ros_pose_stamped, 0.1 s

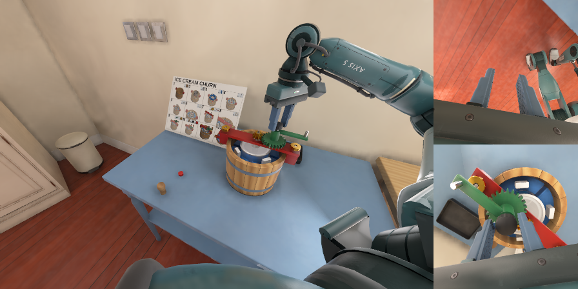R 402 -359 260, 0 0 -100, -8 100 0, 37. L 387 331 273, 0 0 -100, -44 -90 0, 34. Base. Head -23 39. Camera 108 -33 504, 72 -30 -63, -39 -92 0
right_pose: {position: {x: 0.4024, y: -0.3594, z: 0.2599}, orientation: {x: -0.039, y: 0.999, z: 0.002, w: 0.001}}
right_gripper: {position: 0.0366}
left_pose: {position: {x: 0.3870, y: 0.3306, z: 0.2732}, orientation: {x: -0.974, y: 0.225, z: 0.001, w: 0.001}}
left_gripper: {position: 0.0340}
base: {forward: 0.0000, left: 0.0000, turn_left: 0.000}
head: {pan: -0.401, tilt: 0.680}

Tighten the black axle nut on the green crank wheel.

right_pose: {position: {x: 0.4025, y: -0.3593, z: 0.2596}, orientation: {x: -0.292, y: 0.956, z: 0.002, w: 0.000}}
left_pose: {position: {x: 0.3868, y: 0.3307, z: 0.2729}, orientation: {x: -0.974, y: 0.225, z: 0.001, w: 0.001}}
base: {forward: 0.0000, left: 0.0003, turn_left: 0.000}
head: {pan: -0.400, tilt: 0.680}
